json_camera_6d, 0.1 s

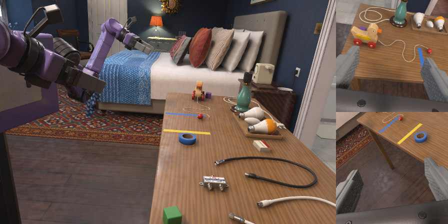R -190 -77 544, 45 18 88, 78 40 -48, 94. L -89 -300 1166, 87 48 7, -11 33 -94, 94. Base. Camera 376, 7 -94 -34
{"right": {"position": [-0.190, -0.077, 0.544], "rotation": [0.433, -0.901, -0.040, 0.782, 0.398, -0.480], "gripper": 0.094}, "left": {"position": [-0.089, -0.300, 1.166], "rotation": [0.476, -0.812, -0.337, -0.106, 0.328, -0.939], "gripper": 0.094}, "base": [0.000, 0.000, 0.000]}

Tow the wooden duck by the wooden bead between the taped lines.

{"right": {"position": [-0.190, -0.077, 0.544], "rotation": [0.434, -0.900, -0.038, 0.782, 0.397, -0.480], "gripper": 0.094}, "left": {"position": [-0.084, -0.294, 1.162], "rotation": [0.493, -0.805, -0.330, -0.097, 0.327, -0.940], "gripper": 0.090}, "base": [0.000, 0.000, 0.000]}
